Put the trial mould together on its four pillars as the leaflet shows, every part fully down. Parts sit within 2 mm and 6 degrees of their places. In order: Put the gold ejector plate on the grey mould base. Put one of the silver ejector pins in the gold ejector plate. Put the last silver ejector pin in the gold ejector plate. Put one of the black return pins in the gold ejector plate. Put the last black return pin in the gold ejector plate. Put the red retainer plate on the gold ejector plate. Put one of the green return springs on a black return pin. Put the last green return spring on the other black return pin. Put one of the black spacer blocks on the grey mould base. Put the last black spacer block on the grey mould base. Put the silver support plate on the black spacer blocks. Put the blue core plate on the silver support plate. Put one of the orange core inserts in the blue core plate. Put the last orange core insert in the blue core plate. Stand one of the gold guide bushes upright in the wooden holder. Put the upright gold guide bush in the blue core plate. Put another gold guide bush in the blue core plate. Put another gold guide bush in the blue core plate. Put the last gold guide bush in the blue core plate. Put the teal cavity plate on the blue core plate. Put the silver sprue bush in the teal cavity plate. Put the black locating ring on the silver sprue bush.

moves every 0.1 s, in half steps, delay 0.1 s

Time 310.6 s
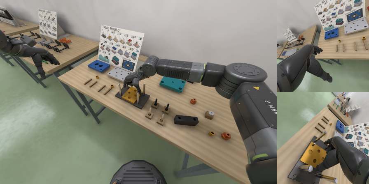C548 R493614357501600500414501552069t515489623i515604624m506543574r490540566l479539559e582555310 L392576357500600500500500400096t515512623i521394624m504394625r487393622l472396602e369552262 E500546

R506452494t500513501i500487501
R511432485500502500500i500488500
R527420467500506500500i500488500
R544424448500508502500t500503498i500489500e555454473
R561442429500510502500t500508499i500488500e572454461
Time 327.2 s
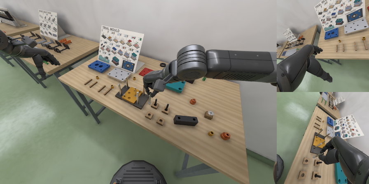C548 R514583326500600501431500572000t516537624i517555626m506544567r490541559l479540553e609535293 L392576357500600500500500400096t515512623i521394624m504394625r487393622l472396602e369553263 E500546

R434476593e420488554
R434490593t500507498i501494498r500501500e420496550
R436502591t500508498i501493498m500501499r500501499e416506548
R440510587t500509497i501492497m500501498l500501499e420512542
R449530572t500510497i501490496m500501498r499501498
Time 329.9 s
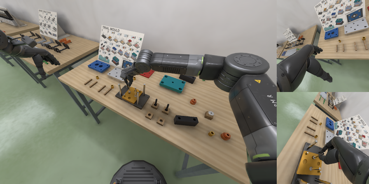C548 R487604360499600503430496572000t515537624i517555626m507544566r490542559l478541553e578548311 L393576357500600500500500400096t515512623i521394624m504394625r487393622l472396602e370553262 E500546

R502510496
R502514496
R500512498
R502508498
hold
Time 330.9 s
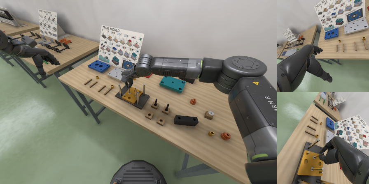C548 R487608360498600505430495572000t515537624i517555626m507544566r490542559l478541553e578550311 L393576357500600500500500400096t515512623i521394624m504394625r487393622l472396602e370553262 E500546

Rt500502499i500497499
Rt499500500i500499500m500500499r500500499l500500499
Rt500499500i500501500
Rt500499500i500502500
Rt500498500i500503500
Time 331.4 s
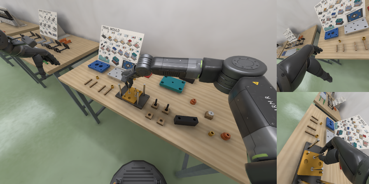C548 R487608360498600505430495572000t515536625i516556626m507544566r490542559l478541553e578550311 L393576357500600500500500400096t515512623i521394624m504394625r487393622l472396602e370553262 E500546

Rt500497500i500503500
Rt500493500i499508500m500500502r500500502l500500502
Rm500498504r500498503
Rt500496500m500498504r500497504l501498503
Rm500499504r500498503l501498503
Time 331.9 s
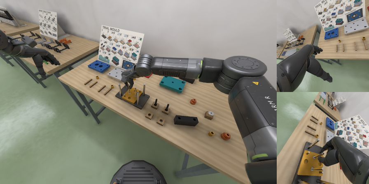C548 R487608360498600505430495572008t515530625i516563626m507543568r490541560l478541554e578550311 L393576357500600500500500400096t515512623i521394624m504394625r487393622l472396602e370553262 E500546

Rr500500502l500499504
Rr500500502
Rm500501502r500500502l500500502
Rr500500502
Rr500501501
Rm499501501r500501501
hold
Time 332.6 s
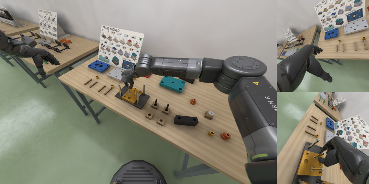C548 R487608360498600505430495572011t515528625i516565626m506543574r490540566l478539559e578550311 L393576357500600500500500400096t515512623i521394624m504394625r487393622l472396602e370553262 E500546

R502496498t500499500i499501500
R502490498t500498500i499502500
R504478496
R512454491e510470496
R525438485
R555450469
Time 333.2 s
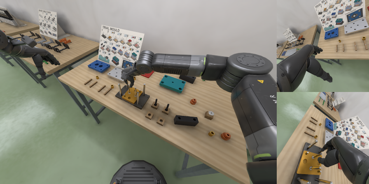C548 R488602359498600505430495572014t515526625i515567626m506544574r490540566l478539559e579547310 L393576357500600500500500400096t515512623i521394624m504394625r487393622l472396602e370553262 E500546

R580474452498500500500
R598496443
R601504441496500498500e594500448
R601510439e589500442
R599510439496500498500e589502434
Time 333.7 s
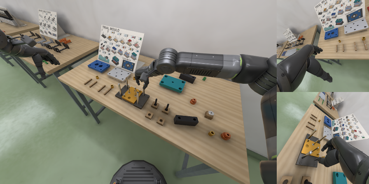C548 R509598349498600504430496572014t515526625i515567626m506544574r490540566l478539559e598544302 L393576357500600500500500400096t515512623i521394624m504394625r487393622l472396602e369553262 E500546

R599512439496500498500e585508428
R599510441e579506422
R599510441496500500500
R596512444496500500500
R578524452
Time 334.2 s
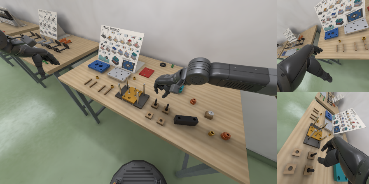C548 R533600336499600502431498572014t515526625i515567626m506544574r490540566l478539559e619545285 L392576357500600500500500400096t515512623i521394624m504394625r487393622l472396602e369553262 E500546

R556534465496498498500
R531534483
R512524493
hold
hold
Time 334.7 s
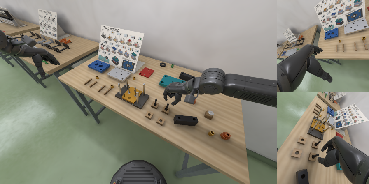C548 R543607330500600500430499571014t515526625i515567626m506544574r490540566l478539559e628549273 L392576357500600500500500400096t515512623i521394624m504394625r487393622l472396602e369553263 E500546

hold
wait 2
R500508498
R500518498502502500500
R500528498
R498532498502502500500
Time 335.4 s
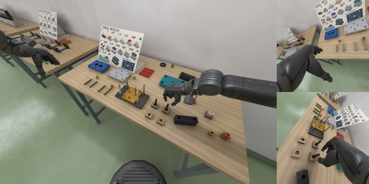C548 R543609330500600500430500572014t515526625i515567626m506544574r490540566l478539559e628550274 L392576357500600500500500400096t515512623i521394624m504394625r487393622l472396602e369553263 E500546

R500530498
R500522498
R502510498
hold
hold
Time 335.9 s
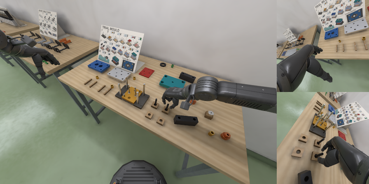C548 R543615330500600501431499572014t515526625i515567626m506544574r490540566l478539559e627553274 L392576357500600500500500400096t515512623i521394624m504394625r487393622l472396602e369553263 E500546

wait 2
Rt500507500i501493500
hold
Ri501492500
Rt500506500i500493500
Rt500505500i500493500
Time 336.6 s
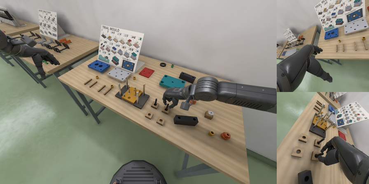C548 R543615330500600501431499572004t515533625i516560626m506544574r490540566l478539559e627553274 L392576357500600500500500400096t515512623i521394624m504394625r487393622l472396602e369553263 E500546

Rt500505500i501492499
Rt500503499i501494498
Rt501508497i502491496m501500498r500500498l500501499
Rt501513495i502488495m501500497r500500497l501500497
Rt502514495m500500497l501501497
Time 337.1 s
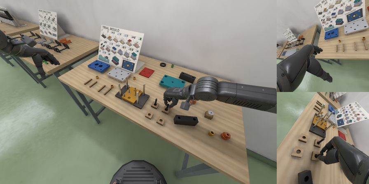C548 R543615330500600501431499572000t515535625i516555626m506544574r490540566l478539559e627553274 L392576357500600500500500400096t515512623i521394624m504394625r487393622l472396602e369553263 E500546

Ri502488496m500500497r500500497
Rt502512496m500500497r500500497l501500498
Ri502487495m500500497r500500497l500500498
hold
Rm500500497r500500497l500500498
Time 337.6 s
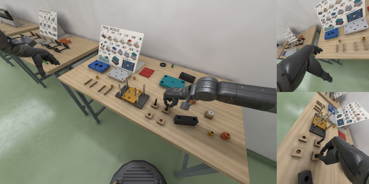C548 R543615330500600501431499572000t515536624i516556626m506544569r490540561l479540555e627553274 L392576357500600500500500400096t515512623i521394624m504394625r487393622l472396602e369553263 E500546

hold
R500488498m500500497r500501497l500501498
R500476498e500482500
R502450500i502488496m500500497l500501498
R500426500m500501498r499501499l500501499
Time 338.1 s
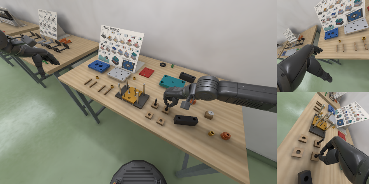C548 R543614330500600501431499572000t515536624i516555626m506544565r491541557l479540552e627552274 L392576357500600500500500400096t515512623i521394624m504394625r487393622l472396602e369553263 E500546

R490404502
R476396507
R453402518r500502499
R431418527e449450564
R412440536
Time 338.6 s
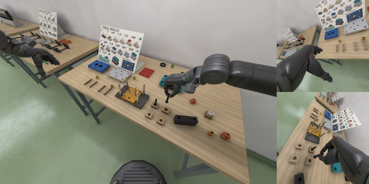C548 R538593332500600502431499572000t515536624i516555626m506545563r490542556l478541551e625543277 L392576357500600500500500400096t515512623i521394624m504394625r487393622l472396602e369553263 E500546

R402458541
R396470541
R396474541500500500500
R398474539e407476566
R400478539e408478556
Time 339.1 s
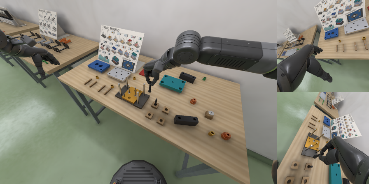C548 R514582340500600501431500572000t515536624i516555626m506545563r490543556l478542551e605535296 L392576357500600500500500400096t515512623i521394624m504394625r487393622l472396602e369553262 E500546

R408492536e412488548
R415512534500500502500e416498542
R435536525e435514533
R457552516
R478562507
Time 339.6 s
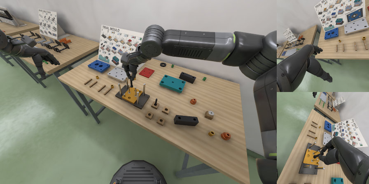C548 R491583349500600500431500572000t515536624i516555626m506545563r490543556l478542551e584533307 L393576357500600500500500400096t515512623i521394624m504394625r487393622l472396602e370553262 E500546

R492562502
R500560500
R502558498
R502554498
R500548498e496522504
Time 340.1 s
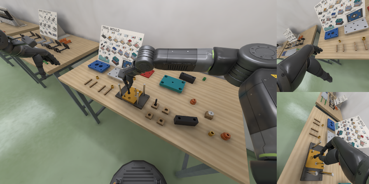C548 R488597350500600500431500572000t515536624i516555626m506545563r490543556l478542551e581541309 L393576357500600500500500400096t515512623i521394624m504394625r487393622l472396602e370553262 E500546

R502536498
R502520498
R502508498
hold
hold
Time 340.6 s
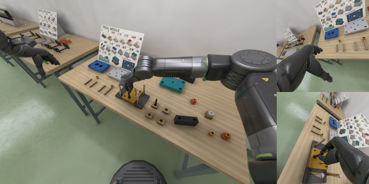C548 R488607350500600500431500572000t515536624i516555626m506545563r490543556l478542551e580545310 L393576357500600500500500400096t515512623i521394624m504394625r487393622l472396602e370553262 E500546

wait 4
R504498498502500500500
R504498496504500502500
R504500496506500502500
R504504496506500502500
R502508498
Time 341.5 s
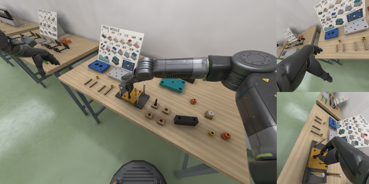C548 R488607350499600503431497572000t515536624i516555626m506545563r490543556l478542551e581546310 L393576357500600500500500400096t515512623i521394624m504394625r487393622l472396602e370553262 E500546

R502512498
R502512498
R502512498
hold
hold
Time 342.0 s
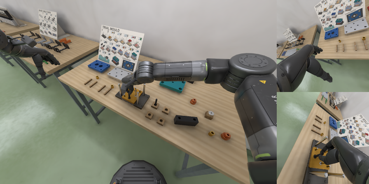C548 R488610350499600504431496572000t515536624i516555626m506545563r490543556l478542551e581548310 L393576357500600500500500400096t515512623i521394624m504394625r487393622l472396602e370553262 E500546

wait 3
Rt501506498i501494498
Rt500499500i500499500
Ri500501500
Rt500499500i500502500
Rt500498500i500502500
Rt500497500i499503500
Rt500493500i499509499m500498503r500498504l500499502
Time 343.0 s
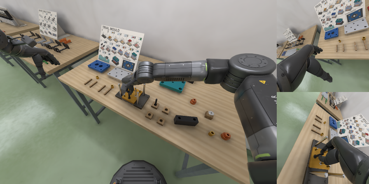C548 R488610350499600504431496572003t515534624i516558626m506545563r490543556l478542551e581548310 L393576357500600500500500400096t515512623i521394624m504394625r487393622l472396602e370553262 E500546

Rt500495500i499508499m500499503r500499504l501498505
Rt500497500i499505500m500499507r500498507l500499504
Ri500501500m500500506
Rm500500504r500500503l500500502
Rm500500502r500500502
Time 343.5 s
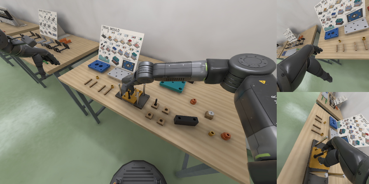C548 R488610350499600504431496572012t514528624i515566626m507543570r490541563l478540556e581548310 L393576357500600500500500400096t515512623i521394624m504394625r487393622l472396602e370553262 E500546

Rm500500502r500500502
Rl500500502
Rm500500502r500500502
Rt501499500i500502500m500500502
R502490498
R502478498l501499501
R504454498t500499500
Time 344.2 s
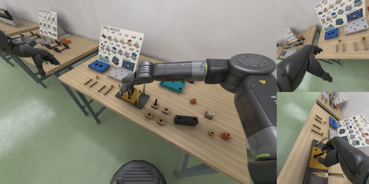C548 R488610350499600504431496572013t515527624i515567625m507543574r490541566l478540559e581548310 L393576357500600500500500400096t515512623i521394624m504394625r487393622l472396602e370553262 E500546

R510436494e512460491
R533428486
R561434479498500500500
R587462472
R601490469496500498500
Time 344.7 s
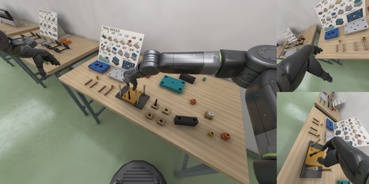C548 R494597348499600504431496572014t515526624i515567625m507543574r490541566l479539560e588540307 L393577357500600500500500400096t515512623i521394624m504394625r487393622l472396602e370553262 E500546

R607510467e586504448
R605516467496498498500e585504442
R601520467
R591526470496500498500
R565538477
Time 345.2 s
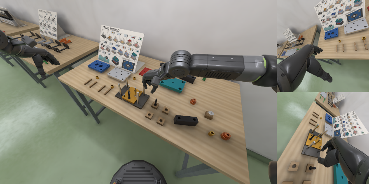C548 R519598342499600502430498572014t515526624i515567625m507543574r490541566l479539560e609541294 L392576357500600500500500400096t515512623i521394624m504394625r487393622l472396602e369553262 E500546

R539548486
R518542493
R508524498
R502510498
hold
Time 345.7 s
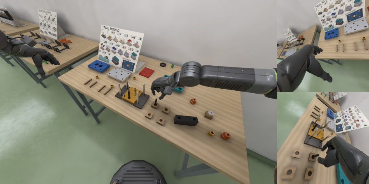C548 R528606339500600500431500572014t515526624i515567625m507543574r490541566l479539560e616546289 L392576357500600500500500400096t515512623i521394624m504394625r487393622l472396602e369553262 E500546

hold
hold
hold
R502506498
R500516498502500500500
R500528498
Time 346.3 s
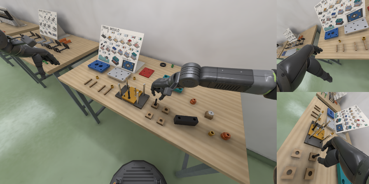C548 R528608339500600500431500572014t515526624i515567625m507543574r490541566l479539560e616547289 L392576357500600500500500400096t515512623i521394624m504394625r487393622l472396602e369553262 E500546

R500534498
R502530498
R502522498
R502508498502500502500e500498500
Re502496498
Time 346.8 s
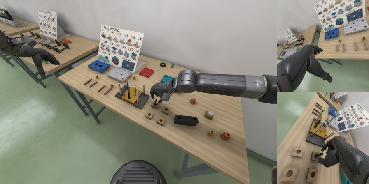C548 R528615339500600501431500572014t515526624i515567625m507543574r490541566l479539560e615550289 L392576357500600500500500400096t515512623i521394624m504394625r487393622l472396602e369553262 E500546

hold
R502498498500500500500
hold
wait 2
Rt500503500i500497500
Rt500505500i500495500
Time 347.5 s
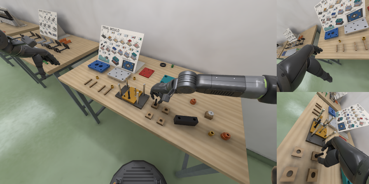C548 R528616339500600501431499572014t515526624i515567625m507543574r490541566l479539560e615550289 L392576357500600500500500400096t515512623i521394624m504394625r487393622l472396602e369553262 E500546

Rt500505500i500495500
Rt500505500i500495500
Rt500504500i501495500
Rt500504500i501495500
Rt500504500i501494500
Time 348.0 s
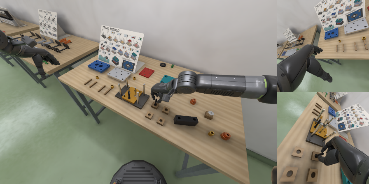C548 R528616339500600501431499572004t515533624i516560626m507543574r490541566l479539560e615550290 L392576357500600500500500400096t515512623i521394624m504394625r487393622l472396602e369553262 E500546

Rt499505500i500495500
Rt500501499i500498499
Rt501505498i501494498m500500499r500500499l500500499
Rt501510496i501490496m500500497r500500497l500500497
Rt501512496i502489496l501500497
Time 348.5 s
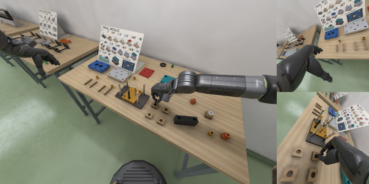C548 R528615339500600501431499572000t515535624i516557626m507543574r490541566l479539559e615550290 L392576357500600500500500400096t515512623i521394624m504394625r487393622l472396602e369553263 E500546

Rm500500497r500500497
Ri502489496m500500497r500500497l501501497
Rm500500497r500500497
Rm500500497r500500497l500500498
Rm500500497r500500497l500500498
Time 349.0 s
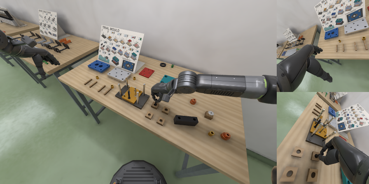C548 R528616339500600501431499572000t515536624i517556625m507543569r490540562l479539555e615550289 L392576357500600500500500400096t515512623i521394624m504394625r487393622l472396602e369553262 E500546

hold
R502492498m500500497r500501497l500501498
R502482498
R502460498
R502434498m500501498r499501499l500501499
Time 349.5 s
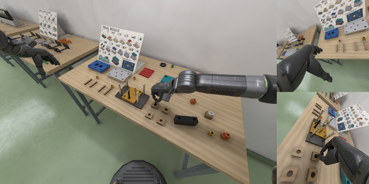C548 R528614339500600501431499572000t515536624i516556625m507544565r491541557l479540552e615550289 L392576357500600500500500400096t515512623i521394624m504394625r487393622l472396602e369553262 E500546

R498408500
R492392504e494446498 Le500502500
R479390517r500501499
R460400536
R440422555
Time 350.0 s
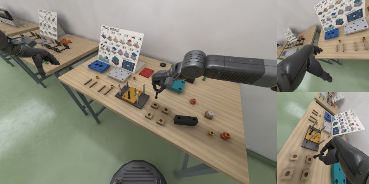C548 R526593341500600502431499572000t515536624i516556625m507545563r490542556l478541551e614540289 L392576357500600500500500400096t515512623i521394624m504394625r487393622l472396602e369553263 E500546

R425446569498500500500
R419466574e409478562
R419484574
R429504567
R440532555
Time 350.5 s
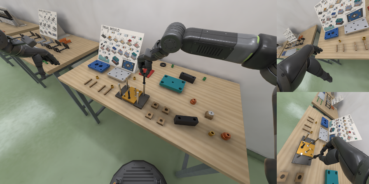C548 R508581356500600500430500572000t515536624i516556625m507545563r490543556l478541551e595533302 L392576357500600500500500400096t515512623i521394624m504394625r487393622l472396602e369553262 E500546

R460552540
R477564523
R490566510e483530513
R498566502e490526508
R500560498
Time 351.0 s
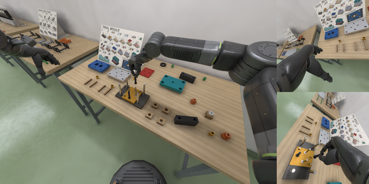C548 R498593365500600500431500572000t515536624i516556625m507545563r490543556l478541551e583540308 L393576357500600500500500400096t515512623i521394624m504394625r487393622l472396602e370553262 E500546

R502556498500500500500
R502544498
R504530498
R504516498
hold
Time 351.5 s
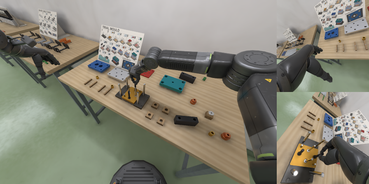C548 R497606365500600500431500572000t515536624i516556625m507545563r490543556l478541551e582546309 L393576357500600500500500400096t515512623i521394624m504394625r487393622l472396602e370553262 E500546

hold
hold
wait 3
R500498498504500502500
R500500496506500502500
R502506496506500502500
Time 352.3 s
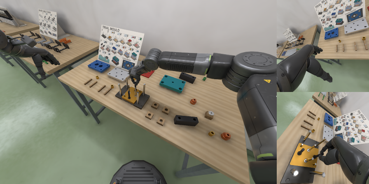C548 R497607365500600501431499572000t515536624i516556625m507545563r490543556l478541551e583546309 L393576357500600500500500400096t515512623i521394624m504394625r487393622l472396602e370553262 E500546

R502510498504500502500
R502514498
R502514498
R502508498
hold
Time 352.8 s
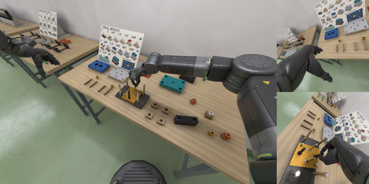C548 R497610365499600504431496572000t515536624i516556625m507545563r490543556l478541551e584548309 L393576357500600500500500400096t515512623i521394624m504394625r487393622l472396602e369553262 E500546

hold
Rt502511497
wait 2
Rt501506498i501495498
Rt499500500i500499500
Rt500499500i500501500
Rt500498500i500501500
Rt500498500i500502500
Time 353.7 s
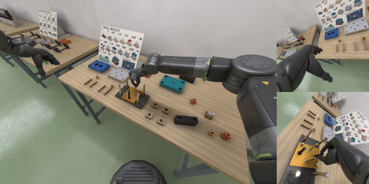C548 R497610365499600504431496572001t515535624i516557626m507545563r490543556l478541551e584548309 L393576357500600500500500400096t515512623i521394624m504394625r487393622l472396602e369553262 E500546

Rt500497500i499503500
Rt500494500i499507500m500500503r500500503l500500502
Rt500496500m500499504r500499504l500499503
Rt500497500m499499508r500498507l501498506
hold
Rr500500503l500500503
